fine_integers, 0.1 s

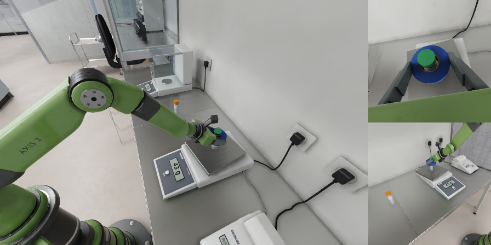R 536 -397 174, 63 -47 -62, -60 -80 0, 82. Camera 76 -446 669, 66 30 -69, 41 -91 0
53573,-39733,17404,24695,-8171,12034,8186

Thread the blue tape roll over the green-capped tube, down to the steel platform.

53571,-39732,13501,24679,-8158,12060,7379
